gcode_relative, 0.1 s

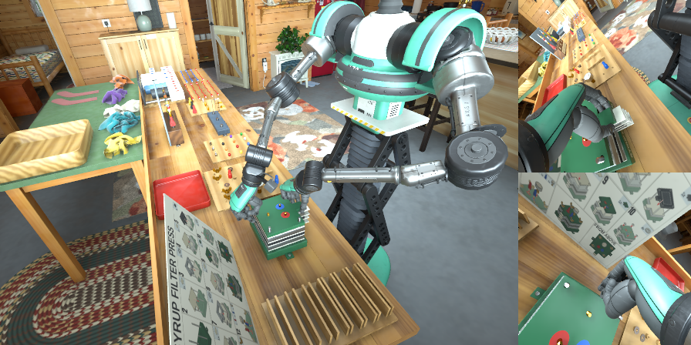R 514 81 97, -30 1 -95, 95 -6 -30, 0, tips 21 44 80, 18 46 124, 6 43 74, -10 40 66, -22 39 60. L 352 95 98, -3 0 -100, 6 100 -1, 28, tips 13 -22 124, 24 -65 125, 6 -65 125, -10 -43 56, -22 -42 51. Base. Camera 735 661 719, -33 -74 -58, -90 44 -5

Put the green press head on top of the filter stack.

T1 G91 G1 X1.6 Y-0.8 Z2.6
T2 G91 G1 X-0.3 Y0.8 Z2.2 A0.0 B0.0 C0.0 S29.9
T2 M100 (thumb) 0.2 1.7 0.2
T2 M100 (index) -0.5 -1.5 0.0
T2 M100 (middle) 0.4 -1.4 0.2
